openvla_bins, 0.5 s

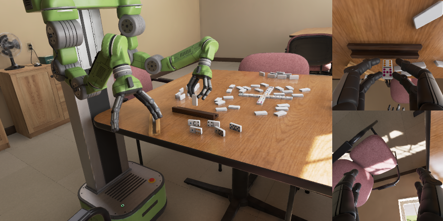R -94 34 778, 29 96 -4, 87 -25 42, 126, tips 18 -74 147, 18 74 147, -18 74 147, -18 -74 147. L 151 -71 1178, -23 97 -3, 77 16 -61, 34, tips 18 25 147, 18 -25 146, -18 -19 146, -18 19 147. Camera 1219, -9 -93 -36

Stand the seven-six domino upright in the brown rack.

128 128 128 128 128 128 255 128 128 128 128 128 128 128 128 128 128 128 128 124 133 136 127 126 129 70 128 128 128 128 128 128 128 128 128 128 128 128
